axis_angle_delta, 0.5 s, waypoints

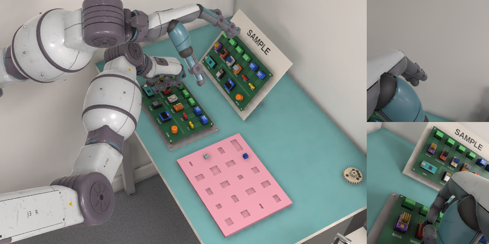R 865 -63 858, 10 -2 -99, 85 -53 9, 0, tips 24 44 133, 27 71 135, 9 56 78. L 709 -326 1266, 21 -72 -66, -97 -10 -21, 119, tips 21 14 152, 30 -130 154, 6 -130 154. Base. Camera 35 -747 1988, 51 38 -77, 60 -80 0

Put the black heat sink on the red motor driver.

right position: 0.0 0.0 -0.8; thumb: 0.1 0.5 -0.2; index: 0.1 -0.6 -0.2; middle: 0.0 0.0 0.0
left position: 0.0 0.0 0.0; thumb: 0.0 0.0 0.0; index: 0.0 0.0 0.0; middle: 0.0 0.0 0.0
base: 0.0 0.0 0.0
